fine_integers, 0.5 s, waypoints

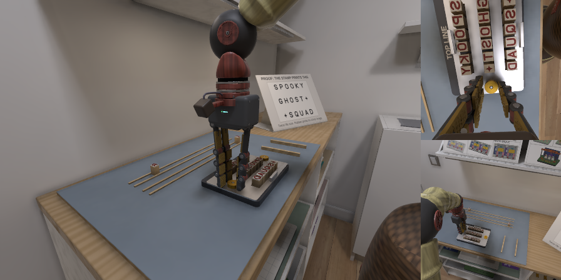R 375 305 50, 0 -1 -100, -94 -34 0, 29. Camera 68 533 261, 83 -47 -31, -50 -86 -3
37455,30459,4958,25637,-18074,85,2858

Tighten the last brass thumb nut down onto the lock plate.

37364,30455,5029,29652,-10228,95,2860
